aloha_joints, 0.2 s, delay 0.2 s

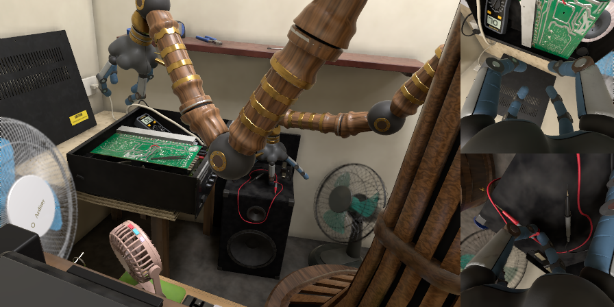R joints -6 24 -26 59 8 -86 60, 621 -36 459, -8 -9 -99, 86 -51 -3, 6, tips 0 -12 179, 145 0 158, 0 13 179, -145 0 158. L joints 47 20 -20 122 5 -111 -1, 619 550 891, 43 25 -87, -81 -31 -50, 67, tips 0 43 179, 43 0 179, 0 -43 179, -43 0 179. Torso joints 271. Camera -366 679 1189, 79 -41 -46, -42 -90 7
[0.822, 0.353, -0.352, 2.135, 0.088, -1.937, -0.020, 0.34, 0.000, 0.043, 0.179, 0.043, 0.000, 0.179, 0.000, -0.043, 0.179, -0.043, 0.000, 0.179, -0.108, 0.410, -0.462, 1.021, 0.147, -1.507, 1.048, 0.03, 0.000, -0.012, 0.179, 0.145, 0.000, 0.158, 0.000, 0.013, 0.179, -0.145, 0.000, 0.158, 0.271]

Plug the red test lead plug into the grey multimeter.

[0.822, 0.354, -0.352, 2.135, 0.089, -1.937, -0.020, 0.34, 0.000, 0.043, 0.178, 0.043, 0.000, 0.179, 0.000, -0.043, 0.178, -0.044, 0.000, 0.179, -0.108, 0.411, -0.462, 1.018, 0.149, -1.505, 1.047, 0.00, 0.000, 0.012, 0.162, 0.133, 0.000, 0.168, 0.000, -0.020, 0.154, -0.132, 0.000, 0.169, 0.271]
